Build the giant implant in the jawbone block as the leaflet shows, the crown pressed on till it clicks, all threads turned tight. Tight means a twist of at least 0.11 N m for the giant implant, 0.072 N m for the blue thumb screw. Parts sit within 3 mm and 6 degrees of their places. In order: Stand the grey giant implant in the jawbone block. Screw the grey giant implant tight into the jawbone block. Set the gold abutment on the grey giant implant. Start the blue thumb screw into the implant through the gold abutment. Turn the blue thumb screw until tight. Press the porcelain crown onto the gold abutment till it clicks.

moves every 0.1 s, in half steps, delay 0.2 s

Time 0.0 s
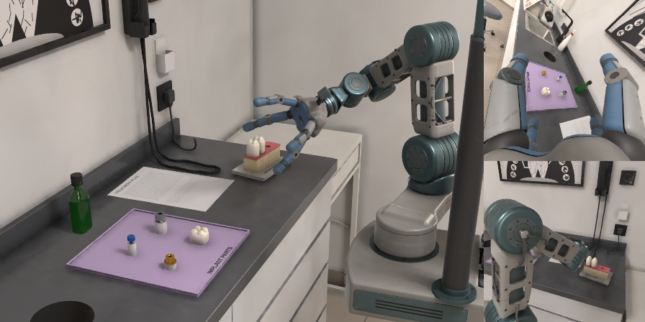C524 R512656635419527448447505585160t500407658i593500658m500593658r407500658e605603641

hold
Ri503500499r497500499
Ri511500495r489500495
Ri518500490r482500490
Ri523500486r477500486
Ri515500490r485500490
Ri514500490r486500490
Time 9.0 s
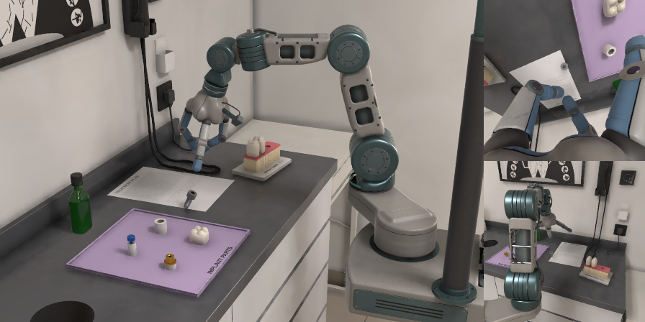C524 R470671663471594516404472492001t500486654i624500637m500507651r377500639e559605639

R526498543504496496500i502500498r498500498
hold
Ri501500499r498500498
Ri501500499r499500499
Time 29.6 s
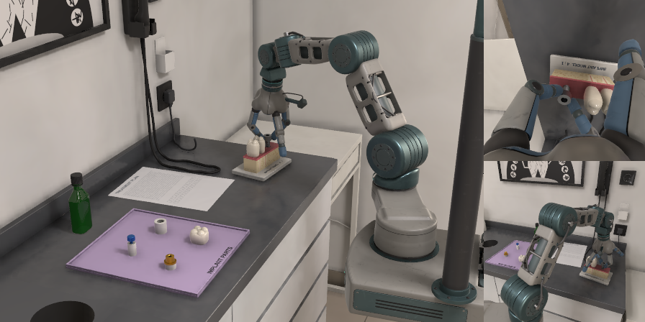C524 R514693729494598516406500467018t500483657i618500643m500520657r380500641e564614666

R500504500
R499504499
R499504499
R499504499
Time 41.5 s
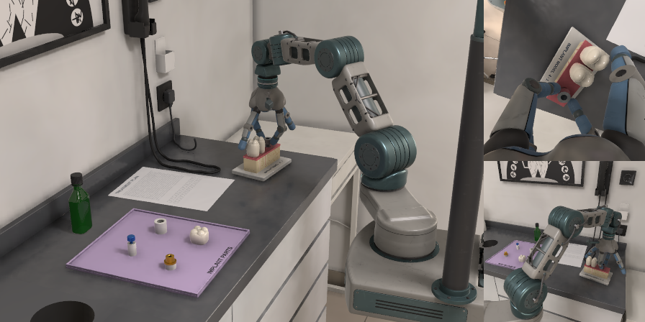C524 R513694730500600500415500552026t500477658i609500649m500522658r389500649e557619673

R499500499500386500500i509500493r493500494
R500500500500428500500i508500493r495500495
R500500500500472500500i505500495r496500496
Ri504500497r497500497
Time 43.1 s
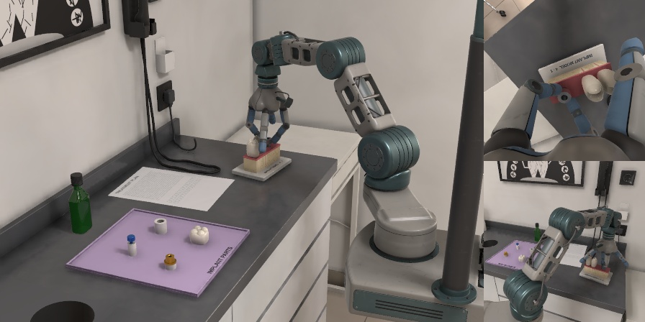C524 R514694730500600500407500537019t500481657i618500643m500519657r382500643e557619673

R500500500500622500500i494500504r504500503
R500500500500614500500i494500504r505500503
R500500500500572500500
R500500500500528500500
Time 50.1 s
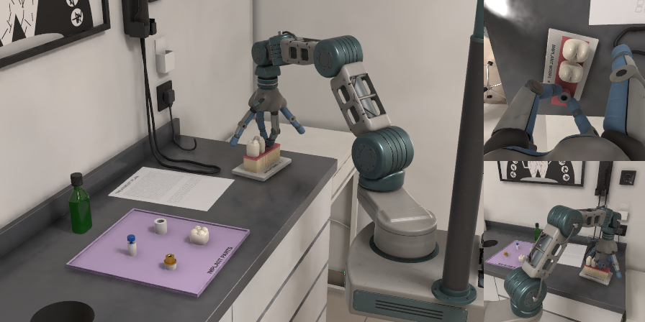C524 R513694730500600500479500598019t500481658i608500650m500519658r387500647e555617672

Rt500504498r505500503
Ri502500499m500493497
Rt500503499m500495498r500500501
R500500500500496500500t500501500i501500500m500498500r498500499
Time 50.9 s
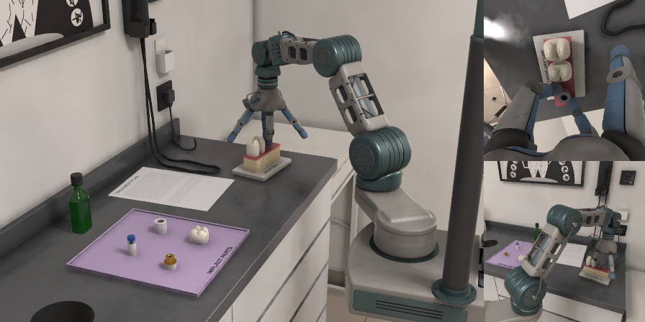C524 R513694730500600500482500598022t500480658i608500651m500521659r389500649e555618672

R499500499500378500500i501500499m500502500r500500499
R499500499500378500500i509500494m500501500r493500495
R503502500499378499500i506500496r492500494
R501500501500378500500i508500494
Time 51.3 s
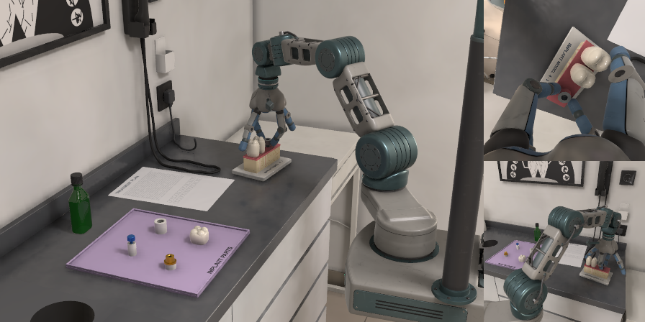C524 R513694729500600500414500552027t500478658i609500649m500523658r389500648e557619673

R499500499500386500500i507500494m500499500r495500496
R499500499500426500500i507500494r495500496
Ri506500495r495500496
R500500500
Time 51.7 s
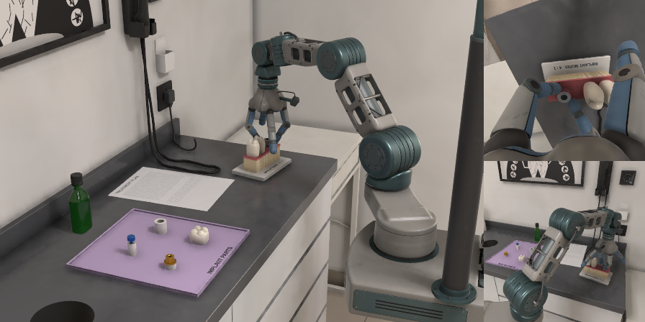C524 R513694729500600500404500472027t500478658i618500643m500523658r381500642e558620674

Rr498500498
hold
Rt500506500i501500499m500494500r499500499
hold
R500500500500502500500t500501499m500494499
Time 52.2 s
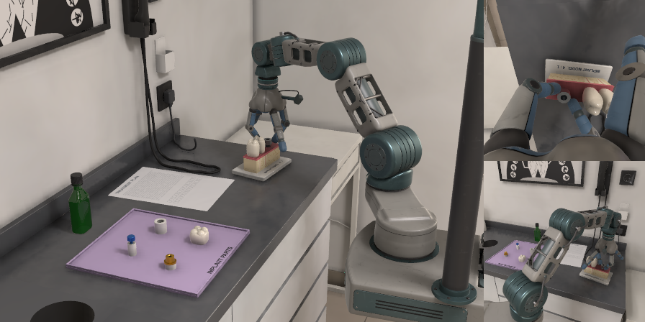C524 R513694729500600500406500467026t500478658i623500639m500522658r377500639e558620674

R499500499500506500500t500504498i500500501m500495498
R499500499500532500500t500506497i496500504m500492496r506500505e503502500
R500500500500576500500i493500506m500493496
R500500500500610500500r507500506
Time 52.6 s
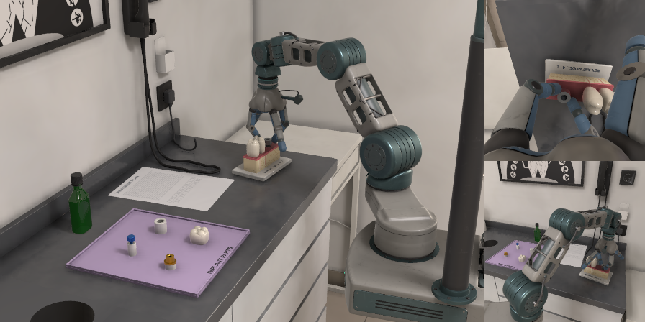C524 R513694729500600500404500472021t500479658i624500638m500519658r376500638e558620674

R499500501500622500500i494500505r507500505
R500500500500622500500i493500505r507500505
R501500501500622500500i493500505r507500505e497496497
R500500500500622500500
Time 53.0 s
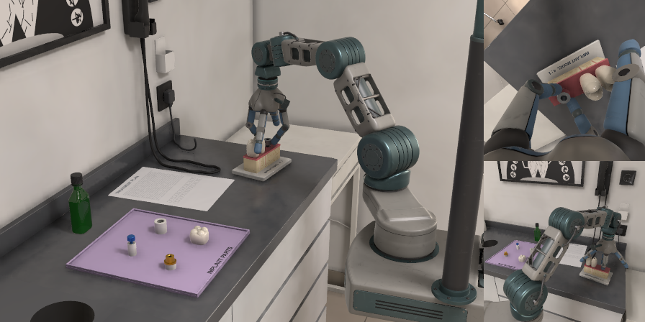C524 R513694730500600500412500547020t500481658i617500645m500519658r384500645e557618673

R501500501500622500500i495500503r505500504
R500500500500596500500
R500498500500548500500
R500498500500514500500i498500501r501500500
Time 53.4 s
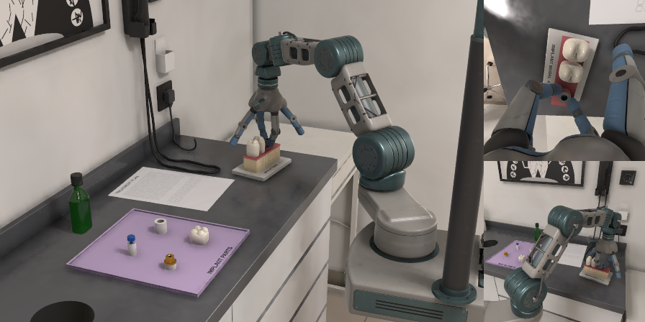C524 R513695730500600500479500598019t500481658i610500649m500519658r391500650e555617672

hold
hold
R501500499500494500500t500503499m500495498r501500500
R501500499500484500500t500501499m500498499r500500501
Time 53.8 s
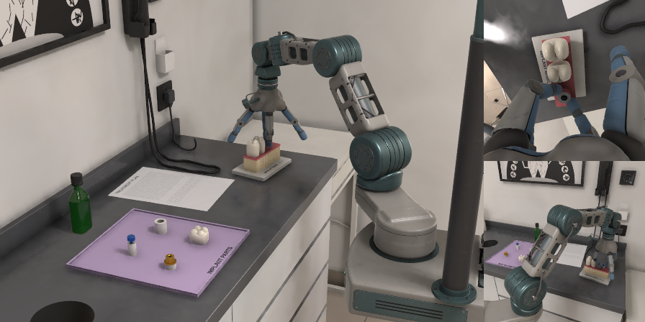C524 R513695730500600500491500600020t500481658i607500651m500519658r392500650e555617672

R500498500500444500500t500499500m500501500
R500498500500404500500t500497500m500503500
R500500500500382500500e512508508
R500500500500378500500
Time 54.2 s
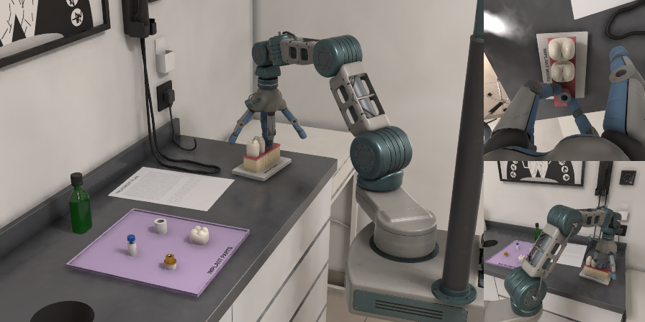C524 R513694730500600500464500593022t500480658i607500651m500521658r392500651e556618672

R500500500500378500500t500499500i504500498r498500498
R501502499500378500500i504500498
R500500500500378500500i504500497r496500497
R500500500500386500500i507500494r490500493
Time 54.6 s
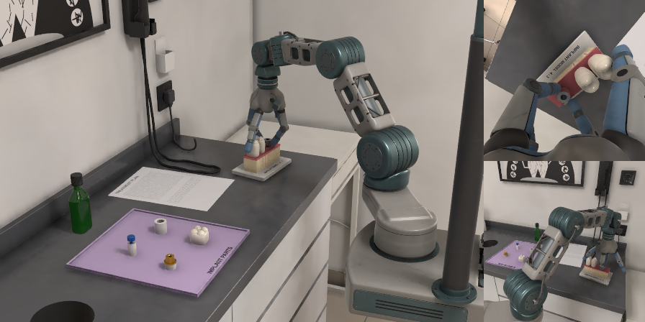C524 R513694729500600500405500532026t500478658i611500649m500523658r392500651e558619673

R499500499501426499500i508500493m500499500r489500491
Ri508500494r490500492
R501500499500496500500r493500494
Ri504500497
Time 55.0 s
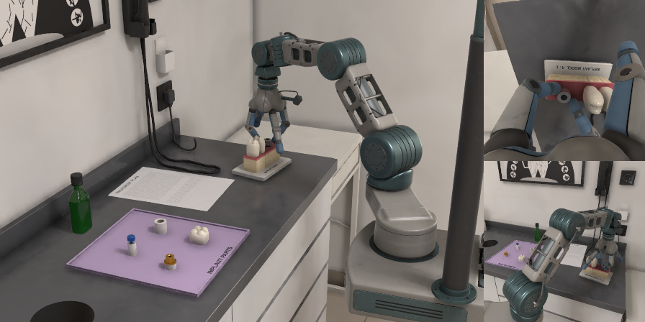C524 R513694730500600500406500467026t500477658i618500643m500523658r382500643e558620673

hold
Rr498500498
Rt500506500i501500499m500494500
R499500501500502500500r499500499
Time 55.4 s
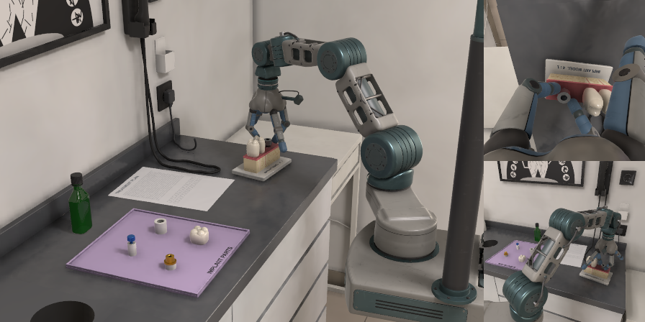C524 R514695729500600500406500467026t500477658i623500639m500522658r377500639e558620674

R499500501500504500500t500506500m500494500
R499500501500506500500t500503498m500495497
R500500500500532500500t500505496i497500503m500493495r504500503
R500500500500576500500i494500505r507500506e500500500
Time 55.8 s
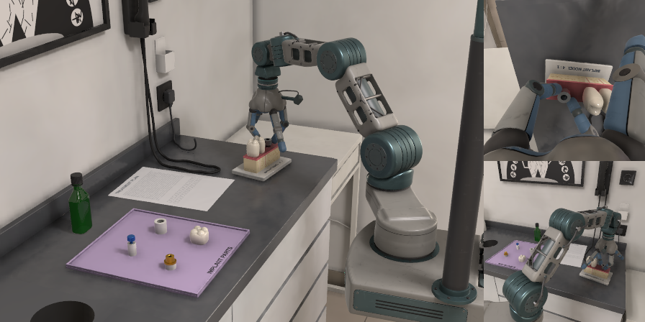C524 R513694730500600500405500469020t500480659i624500638m500519659r376500638e558620674

R500500500500608500500i493500506m500493497
R500498500500620500500t500504498i494500505r507500505
R500498500500622500500i493500505r507500505
R500498500500622500500m500493497r507500505
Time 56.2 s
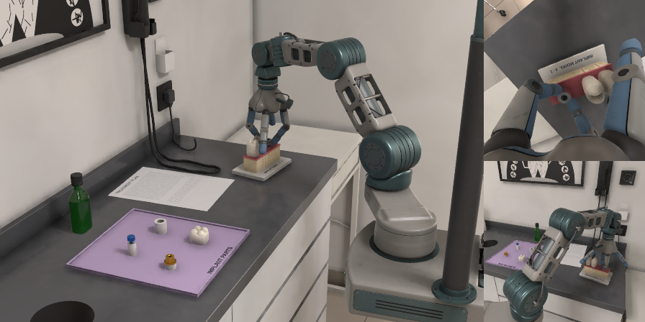C524 R513695730500600500407500536019t500481657i617500644m500519658r383500644e557619673

R500500500500622500500i496500503r506500504e497496497
R500500500500624500500i495500503r506500504
R501498501500596500500
R500498500500548500500
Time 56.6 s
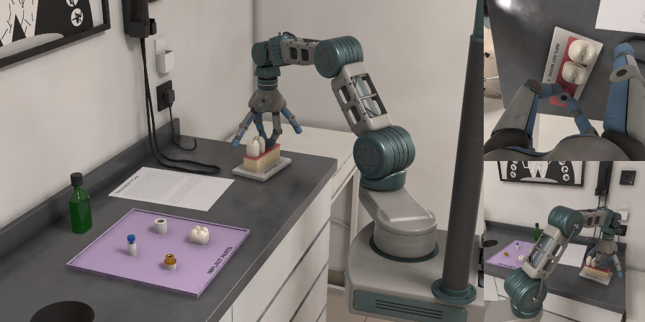C524 R513695730500600500470500595019t500481657i612500648m500519658r390500649e556618672

Ri497500502
hold
hold
R501498499500500500500
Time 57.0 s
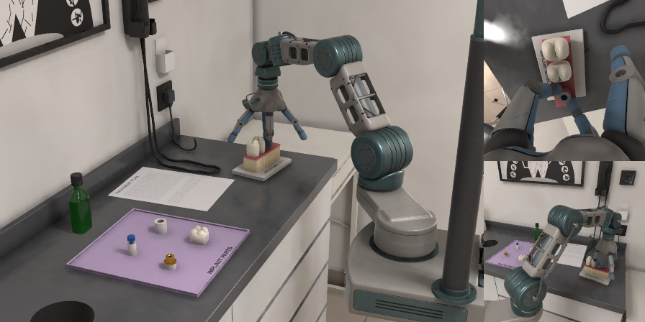C524 R513695730500600500491500600019t500481657i607500651m500519658r393500651e555618672

Rt500503499m500495498
R500500500500496500500t500501500m500498499
R500500500500484500500t500499500m500501500
R500498500500446500500t500497500m500503500
R500500500500404500500
R500500500500382500500
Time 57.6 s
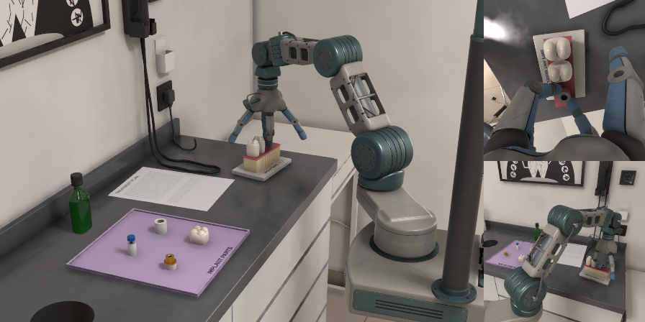C524 R513695730500600500481500598022t500479658i607500651m500520658r393500651e556618672

R500500500500378500500
R499500499500378500500t500501500i509500494r492500495e510510507
R503502497500378497500t500501500r490500493
R504500501500378500500i507500495
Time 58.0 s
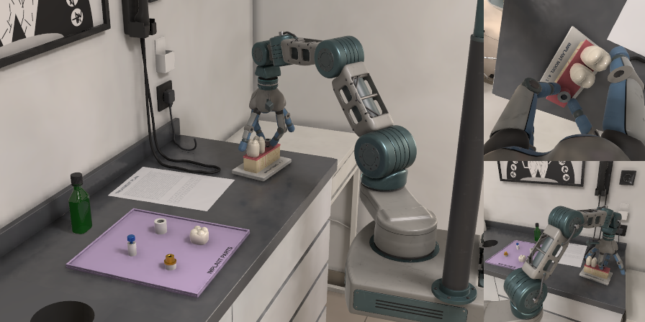C524 R513694730500600500415500552026t500477657i610500649m500522658r393500651e557619673

R499500499500384500500i505500496r494500496
R499500499500426500500i506500495r494500496
R500500500500472500500i506500495r495500496
Rr496500497
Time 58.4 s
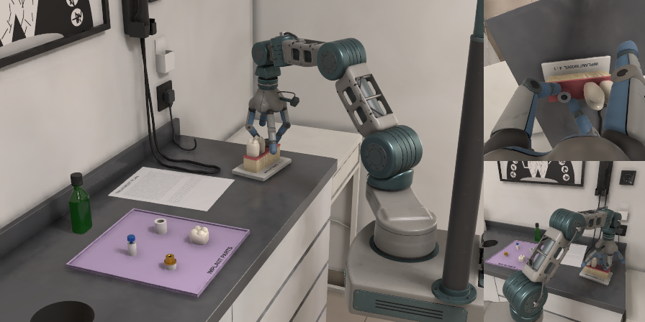C524 R513695730500600500404500472025t500478657i617500644m500522658r382500644e558620674

Ri503500497r497500497
hold
Rt500505500i502500498m500494500r498500498
R500500500500502500500
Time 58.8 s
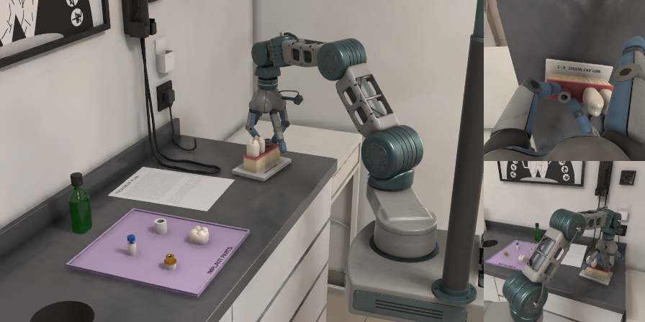C524 R513695730500600500406500467025t500478658i622500639m500522658r378500640e558620674

R500500500500504500500t500500499m500494500
R499500499500506500500t500503498i499500501m500495497
R499502499500532500500t500505497i495500504m500493495r503500503
R500502500500576500500i493500506m500494496r506500505
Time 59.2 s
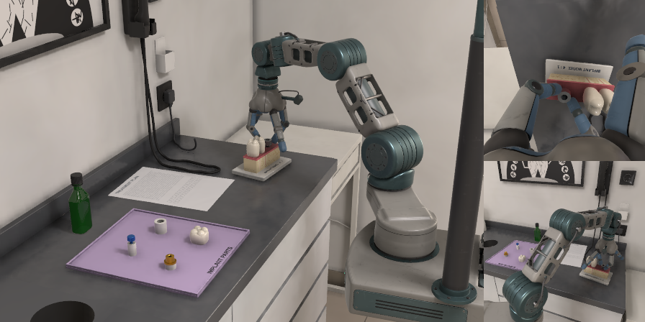C524 R513695730500600500405500469022t500479658i624500638m500520659r376500639e558620674

R501500501500608500500t500506498i493500506m500494497r507500506e497496497
R500500500500620500500i494500505r506500505
R500500500500624500500i493500505r506500505
R500500500500624500500i493500505m500493497
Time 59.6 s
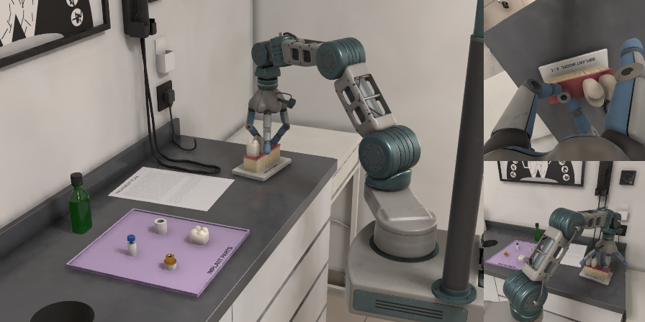C524 R513695730500600500403500526019t500480657i618500644m500519657r382500643e557619673

R500500500500622500500i493500505e497496497
R500500500500622500500i494500504r499500500
R500500500500596500500
R500500500500548500500
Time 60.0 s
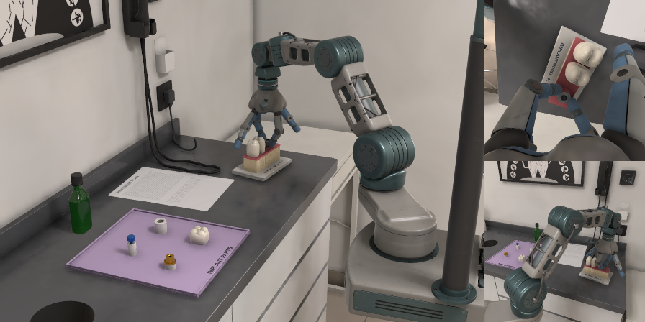C524 R513695730500600500460500591019t500481657i610500649m500519657r387500647e556618672

hold
hold
R500498500500496500500t500503499m500495498
R500498500500484500500t500501499m500498499
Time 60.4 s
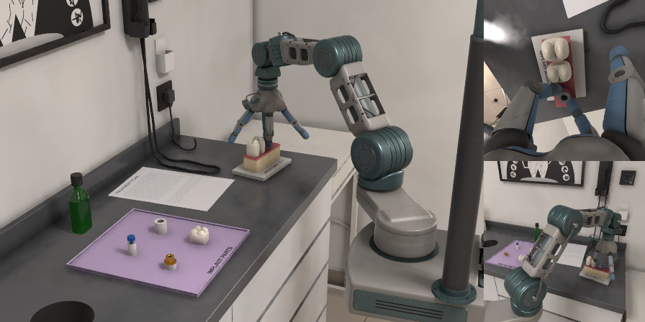C524 R513695730500600500491500600019t500481657i607500651m500519657r386500647e555618672

R500500500500444500500t500499500m500501500
R500500500500404500500t500498500m500502500
R500500500500382500500
R501500499500378500500
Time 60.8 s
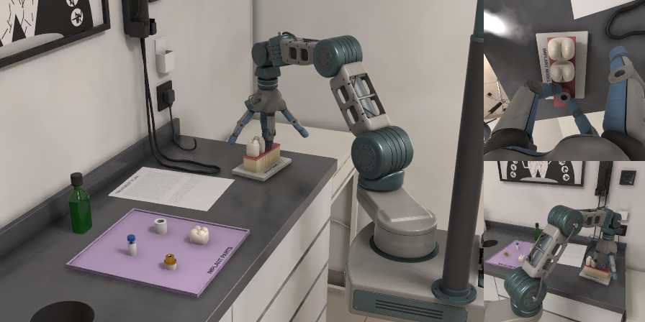C524 R513695730500600500464500593022t500479658i607500651m500520658r385500646e556618672

R499500499500378500500e512508505
R503502500501378499500i497500502
R504502501500378500500i496500502
R499500499500386500500i499500501
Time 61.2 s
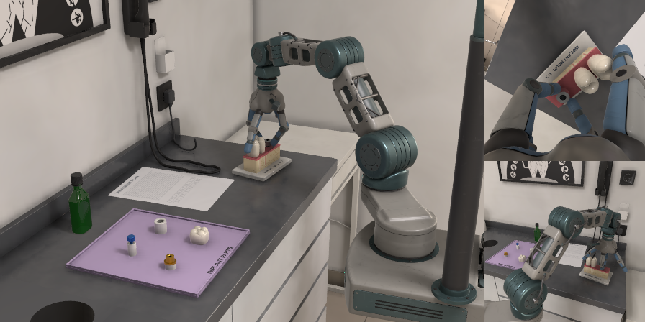C524 R513695729500600500405500532024t500478658i609500650m500521658r385500646e558619673

R499500499500426500500i501500499m500501500
Ri509500494r495500496
Ri511500492r494500495
Ri511500492r494500495
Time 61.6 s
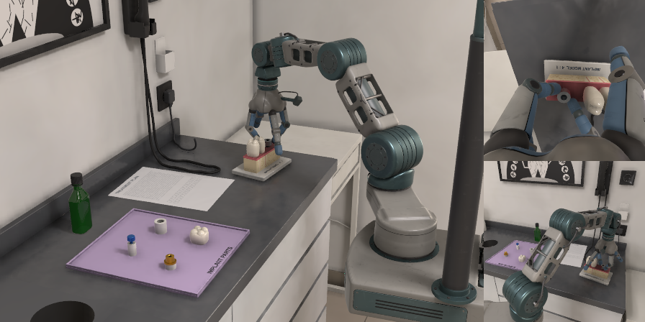C524 R514695730500600500405500467025t500478658i608500650m500522658r385500646e558620674

Ri509500493r495500495
Rt500505500i508500494m500494500r496500496
R499500499r497500497
R499500499501502499500t500503500m500494500
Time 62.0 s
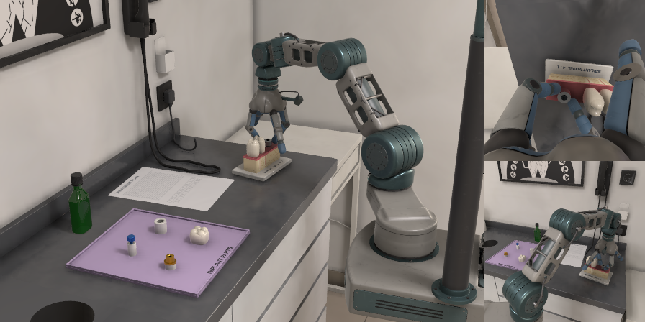C524 R513695730500600500405500467025t500478658i620500641m500522658r379500640e558620674

R499500499500506500500t500503498i499500500m500496498
R499500499500532500500t500504498i497500503m500495497r504500504
R500500500500576500500i495500505r505500505
R500500500500610500500i493500505r507500506e494498500
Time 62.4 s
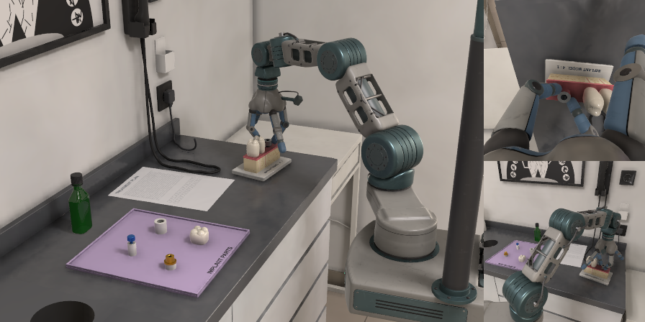C524 R513695730500600500404500472020t500480658i623500639m500519658r376500638e558620674

R500500500500620500500i495500504r504500503
R500500500500622500500i496500503
R500500500500622500500i495500504r503500502
R500500500500622500500r505500504e497496497
